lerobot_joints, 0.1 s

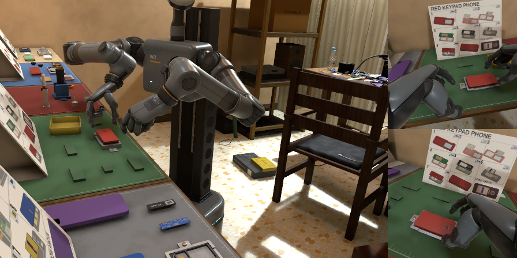R joints 83 34 -63 95 -130 88 -66, 568 94 56, 17 39 -90, 86 -51 -6, 36, tips 17 10 124, 27 82 125, 6 44 75, -13 40 67. L joints 32 58 -5 103 86 -83 24, 588 265 79, -22 -44 -87, -95 30 9, 36, tips 17 -11 124, 27 -82 125, 6 -43 75, -13 -40 67. Torso joints 459. Base. Camera 1321 948 450, -79 -51 -34, -56 82 6
{"right_j1.pos": 83.4, "right_j2.pos": 34.0, "right_j3.pos": -63.1, "right_j4.pos": 94.7, "right_j5.pos": -130.0, "right_j6.pos": 87.6, "right_j7.pos": -65.7, "right_grip.pos": 37, "right_thumb_x.pos": 16.7, "right_thumb_y.pos": 10.4, "right_thumb_z.pos": 123.6, "right_index_x.pos": 26.7, "right_index_y.pos": 81.8, "right_index_z.pos": 125.2, "right_middle_x.pos": 5.6, "right_middle_y.pos": 43.8, "right_middle_z.pos": 75.1, "right_ring_x.pos": -13.1, "right_ring_y.pos": 40.2, "right_ring_z.pos": 66.8, "left_j1.pos": 31.6, "left_j2.pos": 58.2, "left_j3.pos": -4.6, "left_j4.pos": 102.8, "left_j5.pos": 86.3, "left_j6.pos": -83.5, "left_j7.pos": 23.6, "left_grip.pos": 37, "left_thumb_x.pos": 17.0, "left_thumb_y.pos": -10.8, "left_thumb_z.pos": 123.8, "left_index_x.pos": 26.8, "left_index_y.pos": -82.1, "left_index_z.pos": 124.8, "left_middle_x.pos": 5.6, "left_middle_y.pos": -43.4, "left_middle_z.pos": 74.8, "left_ring_x.pos": -13.1, "left_ring_y.pos": -40.3, "left_ring_z.pos": 66.9, "t1.pos": 459.5, "forward.pos": 0.0, "left.pos": 0.0, "turn_left.pos": 0.0}

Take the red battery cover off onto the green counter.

{"right_j1.pos": 83.4, "right_j2.pos": 34.1, "right_j3.pos": -63.1, "right_j4.pos": 94.9, "right_j5.pos": -130.0, "right_j6.pos": 87.6, "right_j7.pos": -65.7, "right_grip.pos": 38, "right_thumb_x.pos": 16.5, "right_thumb_y.pos": 10.3, "right_thumb_z.pos": 123.6, "right_index_x.pos": 26.9, "right_index_y.pos": 81.8, "right_index_z.pos": 125.4, "right_middle_x.pos": 5.6, "right_middle_y.pos": 43.9, "right_middle_z.pos": 74.9, "right_ring_x.pos": -13.1, "right_ring_y.pos": 40.5, "right_ring_z.pos": 67.0, "left_j1.pos": 38.7, "left_j2.pos": 52.7, "left_j3.pos": -9.9, "left_j4.pos": 94.9, "left_j5.pos": 86.0, "left_j6.pos": -82.3, "left_j7.pos": 22.0, "left_grip.pos": 37, "left_thumb_x.pos": 16.6, "left_thumb_y.pos": -10.5, "left_thumb_z.pos": 123.1, "left_index_x.pos": 26.9, "left_index_y.pos": -81.4, "left_index_z.pos": 125.0, "left_middle_x.pos": 5.6, "left_middle_y.pos": -43.2, "left_middle_z.pos": 74.8, "left_ring_x.pos": -13.1, "left_ring_y.pos": -40.6, "left_ring_z.pos": 67.1, "t1.pos": 459.5, "forward.pos": 0.0, "left.pos": 0.0, "turn_left.pos": 0.0}
